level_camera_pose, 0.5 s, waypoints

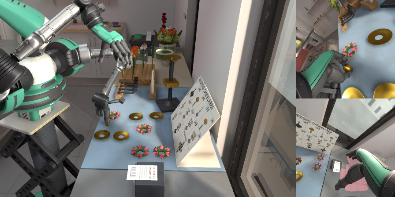R -118 273 808, -1 100 0, 94 1 -34, 96, tips 15 -12 123, 21 106 124, 4 106 125, -13 107 122, -28 104 102. L -223 708 1089, 0 100 3, 17 3 -98, 21, tips 15 -30 124, 25 -67 125, 7 -66 125, -10 -40 60, -21 -39 54. Base. Camera 743, 0 46 89, 100 -1 0
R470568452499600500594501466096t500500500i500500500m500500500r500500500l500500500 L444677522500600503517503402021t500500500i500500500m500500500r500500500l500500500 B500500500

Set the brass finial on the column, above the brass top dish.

L459667523521598505538497408006t503475491i497515495m499513495r500498497l500499497
